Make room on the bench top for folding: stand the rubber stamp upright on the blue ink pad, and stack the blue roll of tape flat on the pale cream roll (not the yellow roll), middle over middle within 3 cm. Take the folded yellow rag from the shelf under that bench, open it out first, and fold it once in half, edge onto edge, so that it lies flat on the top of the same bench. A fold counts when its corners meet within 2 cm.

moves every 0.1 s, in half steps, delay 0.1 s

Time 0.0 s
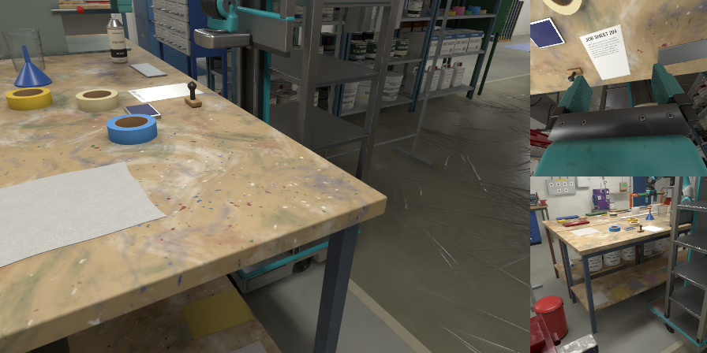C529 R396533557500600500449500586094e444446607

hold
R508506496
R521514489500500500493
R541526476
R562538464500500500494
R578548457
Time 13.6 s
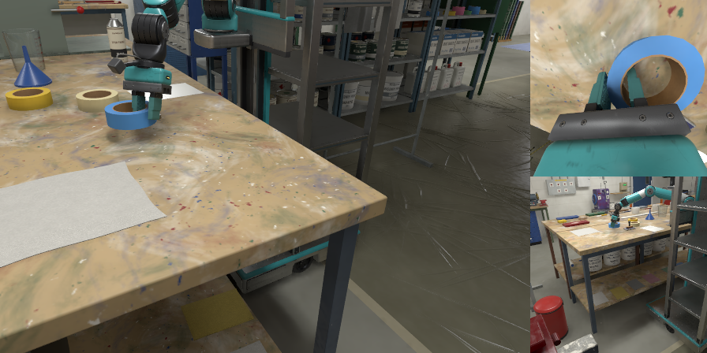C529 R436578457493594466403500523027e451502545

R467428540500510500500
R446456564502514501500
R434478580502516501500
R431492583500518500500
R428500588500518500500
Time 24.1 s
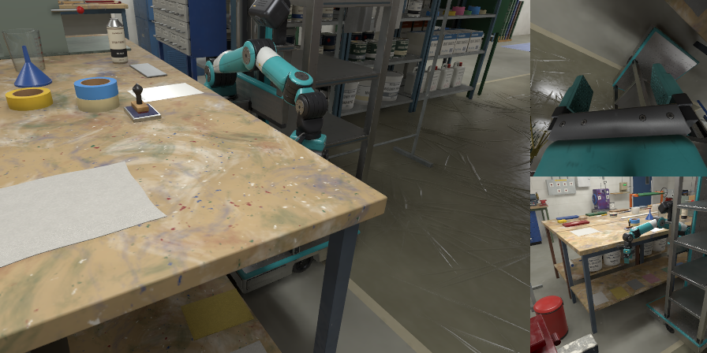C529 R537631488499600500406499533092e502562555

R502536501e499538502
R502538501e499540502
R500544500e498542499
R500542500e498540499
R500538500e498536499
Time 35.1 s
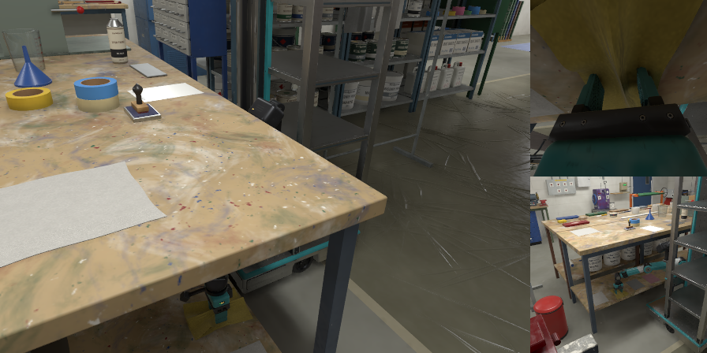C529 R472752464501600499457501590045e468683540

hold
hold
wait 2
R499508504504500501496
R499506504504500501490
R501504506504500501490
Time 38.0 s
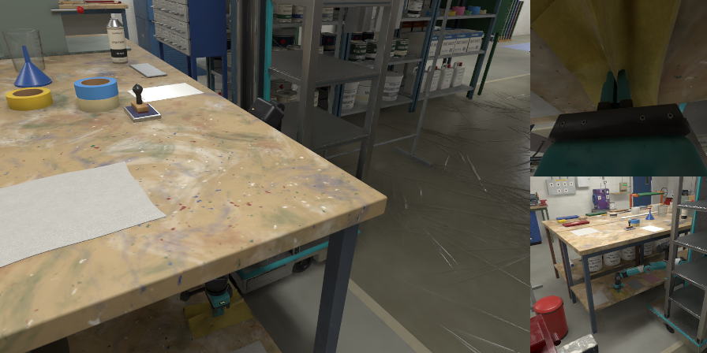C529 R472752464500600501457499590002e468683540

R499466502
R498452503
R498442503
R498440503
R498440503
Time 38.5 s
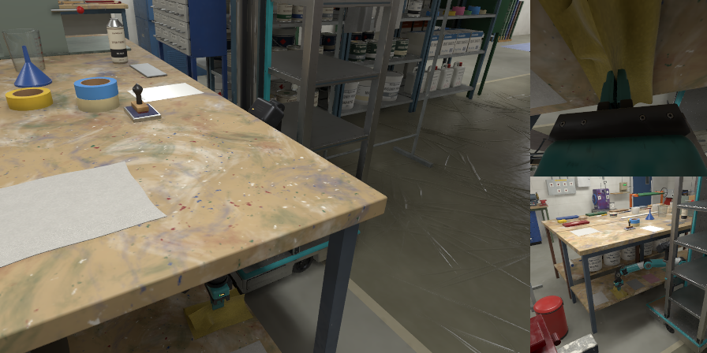C529 R472743465500600500457500590002e468671540

R498440503
R498438503
R498442503
R498452503
R498466503503500500500
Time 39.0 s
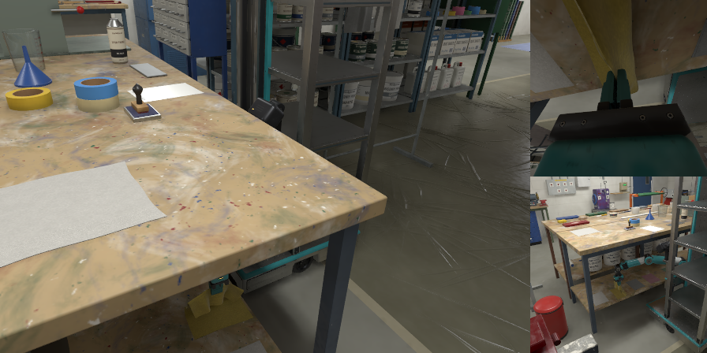C529 R471727466500600500457500590002e467659541

R499480502
R500492500
hold
hold
R500498500
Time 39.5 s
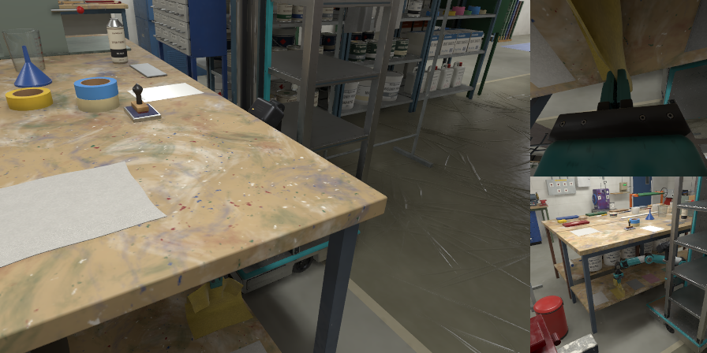C529 R471722466500600501457499590002e467657542

hold
hold
hold
hold
hold
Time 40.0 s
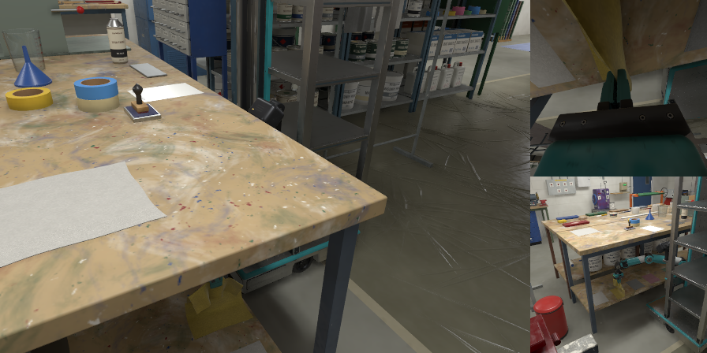C529 R471722466500600501457499590002e467657542

hold
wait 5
R504484501500494500500
R509466502500488500500
R518448503498478499500
R526446505498472499500
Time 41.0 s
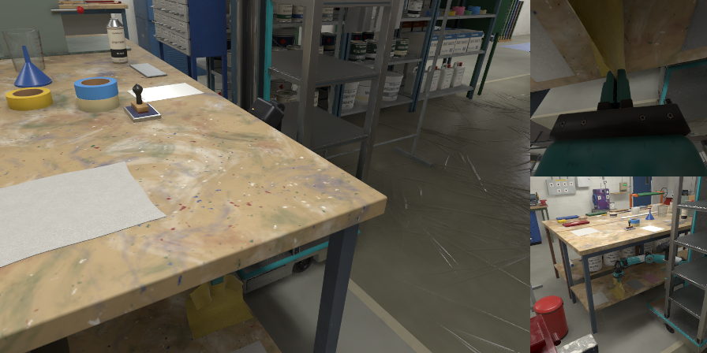C529 R472717466500600501452499587002e468655542

R537452508500466500500
R542468512500462500500
R546480512500462500500
R549490512500462500500
R550496513500462500500
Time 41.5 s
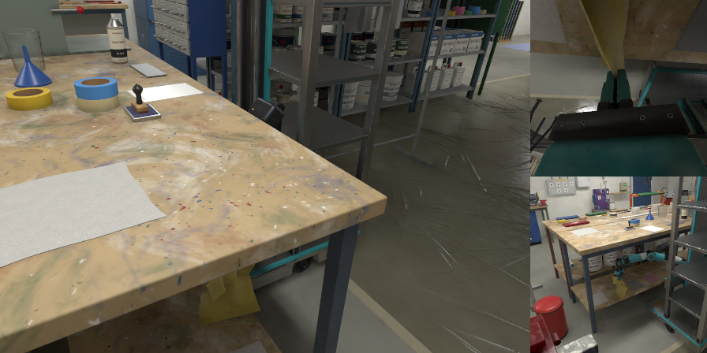C529 R483708469500600501426500567002e472648545

R550496513500462500500
R551498516500462500500
R552500514500462500500
R553500516501462498500
R555502517501462498500
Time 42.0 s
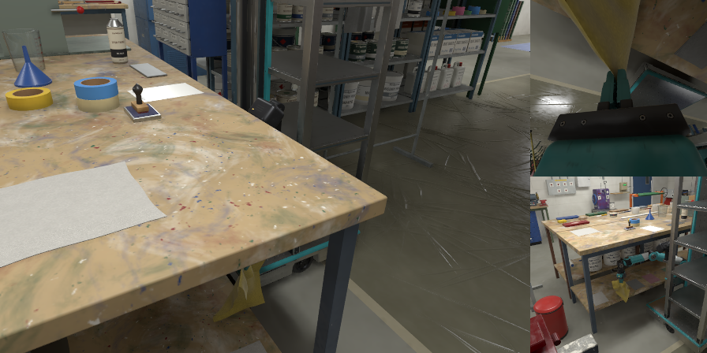C529 R496708472500600500407500538002e479645547

R555502520500462500500
R557504521500460500500
R557506521500462500500
R557506521498464499500
R559506522498462499500
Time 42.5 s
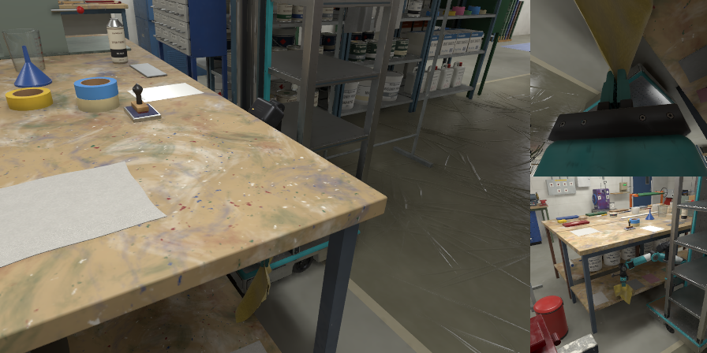C529 R511709478500600501400500504002e487643550

R560508523501462498500
R560510523501462498500
R562510524500462500500
R562506524500462500500
R557508524500462500500
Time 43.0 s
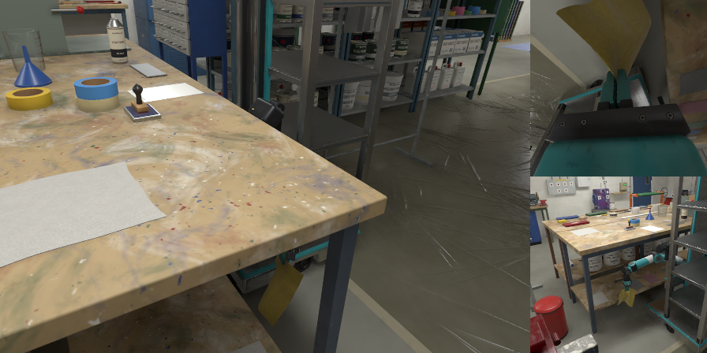C529 R527711484500600501405500469002e495643553

R548506519500468500500
R535506514500476500500
R520502507
R509502504500496500500
hold
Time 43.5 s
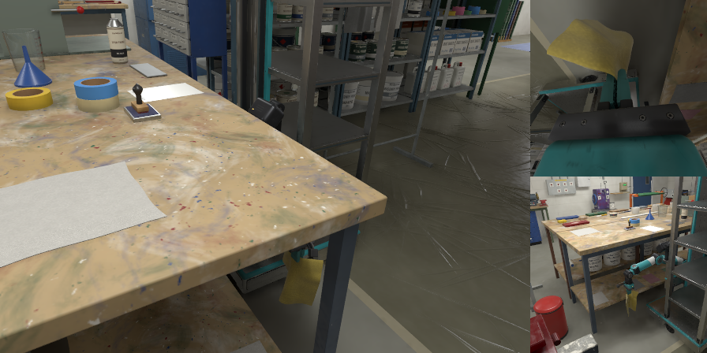C529 R537712488500600501414500449002e501645555

hold
hold
hold
R500498500
R500492500
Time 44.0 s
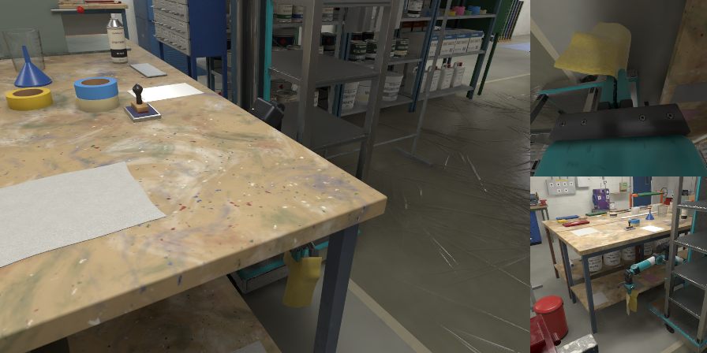C529 R537712488500600501414500449002e501645555

R500486500e498488499
R500480500e498480499
R500474500e498472499
R500470500e500468500
R500460500e500460500
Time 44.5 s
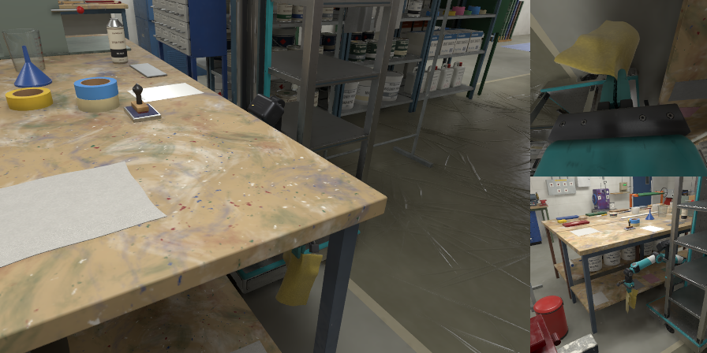C529 R537707488500600501414500449002e501642555

R500456500e500456500
R500448500e500452500
R500446500e499452502
R500448500e499454502
R500454500e500456500
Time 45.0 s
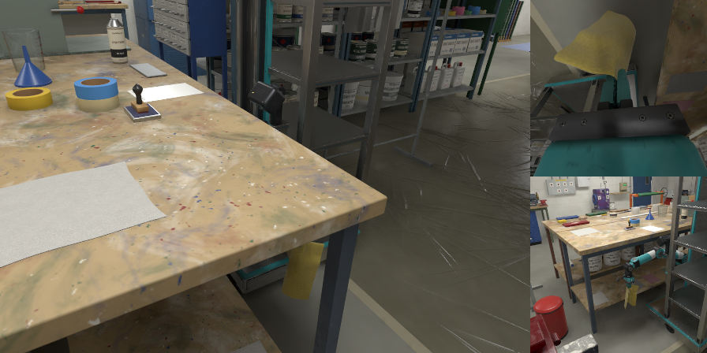C529 R537694488500600501414500449002e501630555

R500460500e498458499
R500456500e498456499
R500456500e500456500
R500454500e500456500
R500458500e500458500
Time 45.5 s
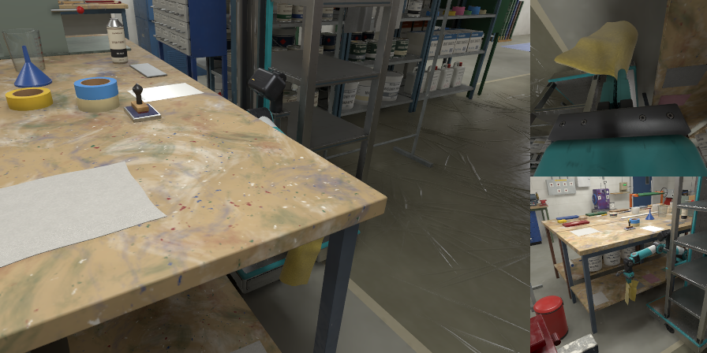C529 R537683488500600501414500449002e501618555

R500460500e500460500
R500462500e498460499
R500458500e500458500
R500458500e500458500
R500458500e500458500
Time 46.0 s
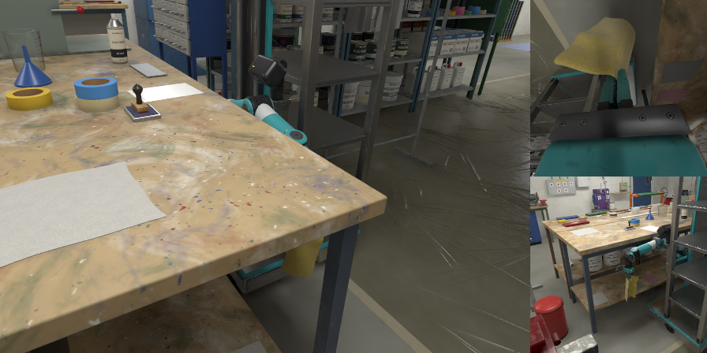C529 R537671488500600501414500449002e501607555

R500458500e500458500
R500456500e500458500
R500456500e500458500
R500460500e500460500
R500460500e500458500
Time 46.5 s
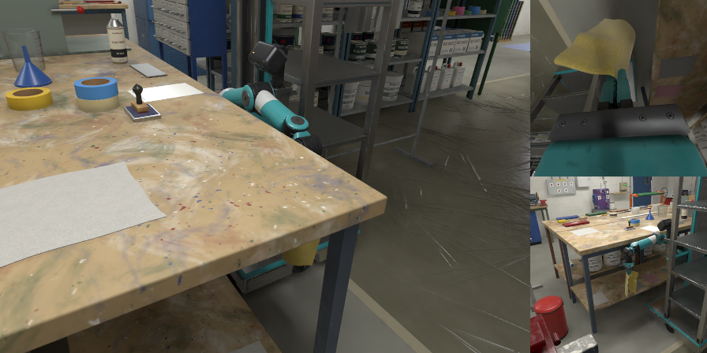C529 R537659488500600501414500449002e501594555

R500456500e500456500
R500456500e500456500
R500460500e500458500
R500458500e500458500
R500456500e500456500
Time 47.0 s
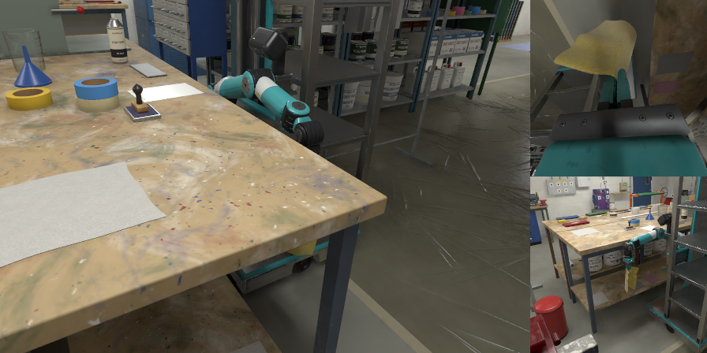C529 R537649488500600501414500449002e501585555

R500456500e500458500
R500458500e500458500
R500456500e500456500
R500456500e500454500
R500456500e500456500
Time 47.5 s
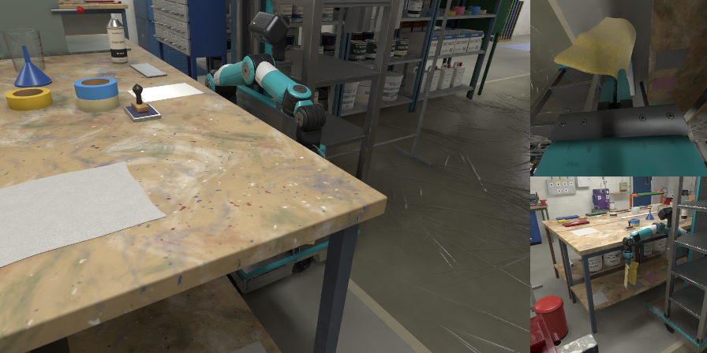C529 R537637488500600501414500449002e501573555

R500454500e500456500
R500456500e500456500
R500454500e500454500
R500456500e500454500
R500452500e500454500
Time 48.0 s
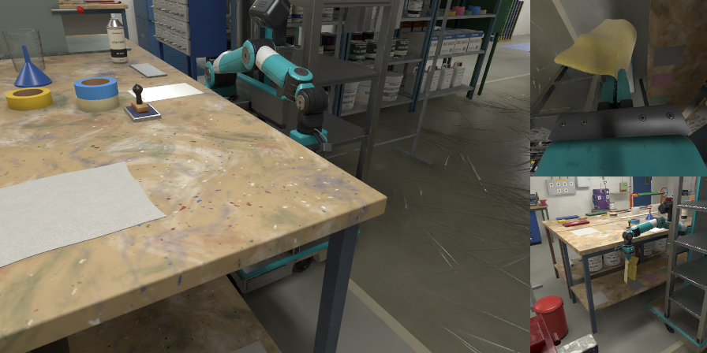C529 R537626488500600501414500449002e501561555

R500456500e500456500
R500458500e500456500
R500464500e500458500
R500470500e500464500
R500476500e500472500
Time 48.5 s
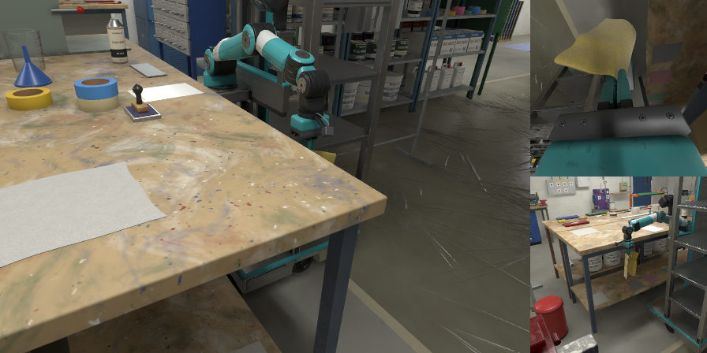C529 R537615488500600501414500449002e501550555

R500484500e499482502
R500492500
hold
hold
hold
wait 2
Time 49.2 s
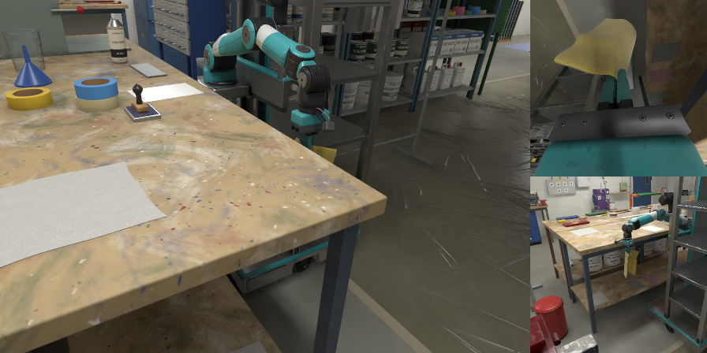C529 R537612488500600501414500449002e501546555

R500492500e500492500
R500484500e500482500
R500474500e500474500
R500466500e500466500
R500454500e499456502
R500448500e499452502
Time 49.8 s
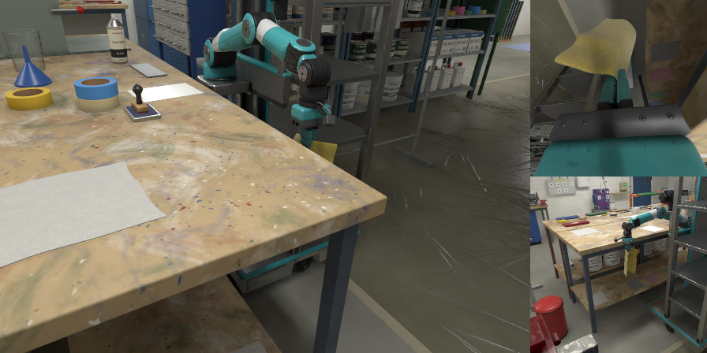C529 R537607488500600501414500449002e501541555

R500444500e499450502
R500446500e499450502
R500448500e499452502
R500454500e500456500
R500456500e500456500
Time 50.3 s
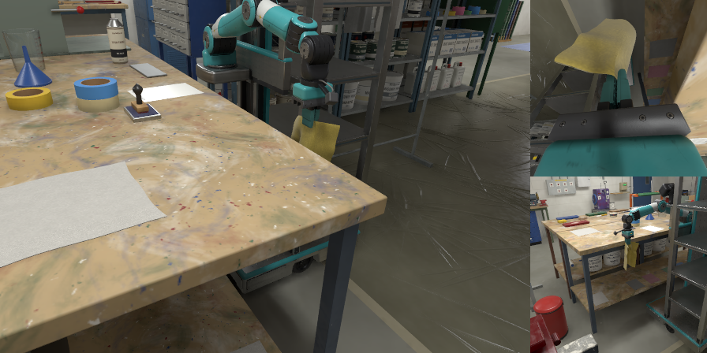C529 R537592488500600501414500449002e501525555

R500456500e500454500
R500456500e500454500
R500454500e500452500
R500454500e500454500
R500456500e500454500
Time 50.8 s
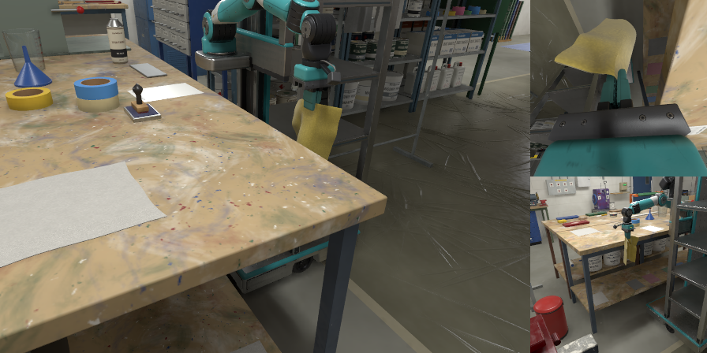C529 R537581488500600501414500449002e501516555

R500454500e500454500
R500452500e499452502
R500450500e499452502
R500454500e500454500
R500456500e500454500
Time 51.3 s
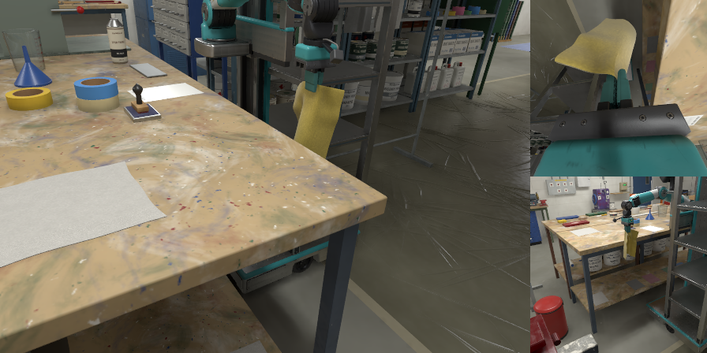C529 R537569488500600501414500449002e501503555

R500456500e500454500
R500456500e500454500
R500464500e500458500
R500474500e500468500
R500486500e500484500
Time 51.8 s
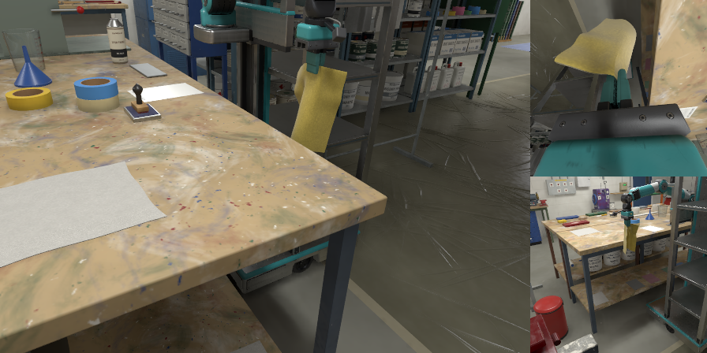C529 R537558487500600500414500449002e501491555

hold
hold
hold
hold
R500500500
R497516500
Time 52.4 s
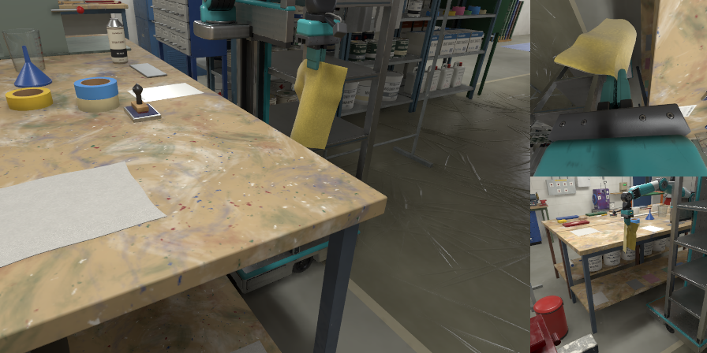C529 R537556487500600501414500449002e501489555

R496536499
R492558497
R494572495
R492582494
R489576494
